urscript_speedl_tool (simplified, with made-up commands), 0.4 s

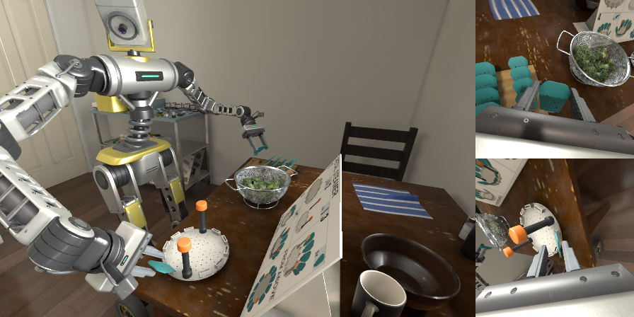R -183 397 370, 35 77 54, -42 64 -64, 28. L 114 335 995, 41 70 -58, -81 -3 -59, 57. Base. Camera 484, 0 37 93, 100 -1 0

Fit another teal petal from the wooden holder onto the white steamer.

right: speedl(in_tool([-0.008, -0.234, -0.045, 0.00, -0.01, -0.02]), a=5)
right: rq_move(189)
left: speedl(in_tool([0.133, 0.202, 0.068, -0.63, 0.05, 0.59]), a=5)
left: rq_move(135)
set_base([0.000, 0.000, 0.000])
